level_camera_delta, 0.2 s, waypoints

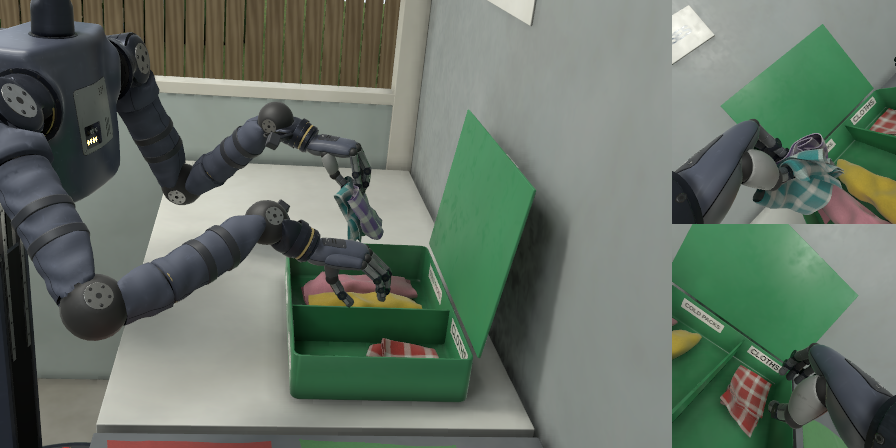R 101 668 1265, 41 91 4, 91 -41 8, 40, tips 15 19 124, 21 74 125, 4 74 125, -12 74 122, -27 77 109. L 91 595 1581, 48 87 -13, -84 50 23, 3, tips 16 -33 126, 22 -52 126, 3 -51 126, -13 -49 122, -28 -49 110. Base. Camera 832, 3 39 92, 100 -8 0

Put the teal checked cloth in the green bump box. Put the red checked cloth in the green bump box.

R504507500500500502508t500496500i500504500m500505500r500505500l500505500 L500500500500500500497t501475491i498513495m501506497r500501499l500499500 B500500500
